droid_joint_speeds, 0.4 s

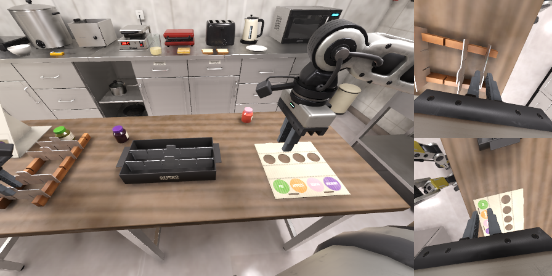R joints 92 81 -78 133 -80 100 -20, 300 -300 1062, 0 0 -100, 96 -30 0, 19. L joints 92 56 -107 71 -84 76 -93, 506 411 933, -1 0 -100, -96 28 0, 14. Torso joints 458. Base. Head -20 44. Camera 117 -28 1334, 67 -25 -70, -34 -94 0

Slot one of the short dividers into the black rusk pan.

[0.00, 0.00, 0.00, 0.00, 0.00, 0.00, 0.00, 0.82, -0.09, -0.03, 0.00, -0.12, 0.01, -0.07, -0.08, 0.87, 0.000, 0.000, 0.000, 0.000, 0.00, 0.00]
